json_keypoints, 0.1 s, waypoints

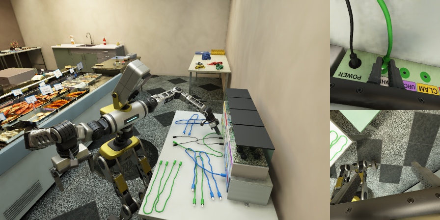R 350 -460 362, 0 0 -100, 0 -100 0, 110. L 414 618 48, 45 24 -86, -48 88 0, 14. Base. Camera 956 -627 911, -60 66 -45, 75 66 -2
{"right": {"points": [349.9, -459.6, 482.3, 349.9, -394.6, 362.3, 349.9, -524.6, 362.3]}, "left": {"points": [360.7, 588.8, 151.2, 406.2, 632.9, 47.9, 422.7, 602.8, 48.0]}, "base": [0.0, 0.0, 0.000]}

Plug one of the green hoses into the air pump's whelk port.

{"right": {"points": [350.0, -458.7, 482.2, 350.0, -393.7, 362.2, 350.0, -523.7, 362.2]}, "left": {"points": [386.5, 603.3, 148.8, 439.4, 643.8, 48.5, 449.1, 626.0, 48.5]}}
